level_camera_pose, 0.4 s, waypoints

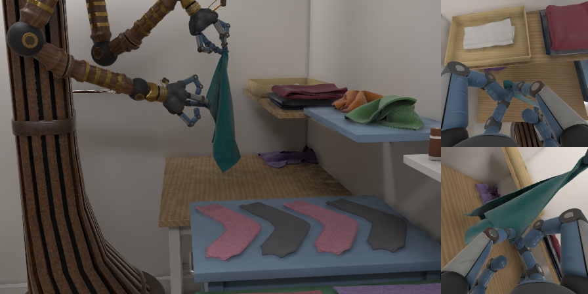R -61 224 1929, 84 25 48, 54 -25 -81, 2, tips 0 -10 178, 34 0 132, -1 12 179, -34 0 133. L 9 20 2024, 58 81 9, 59 -34 -73, 1, tips 0 7 177, 34 0 132, 1 -13 180, -34 0 132. Camera 1282, 0 20 98, 100 1 0
R485556732584525548554475419002t500500500i500500500m500500500r500500500 L502505756558581509559466427001t500500500i500500500m500500500r500500500

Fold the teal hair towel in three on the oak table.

R487552725579536550561463429000t500506497m501493496 L503507758559581504552466422000t500496498m499508496r500500501
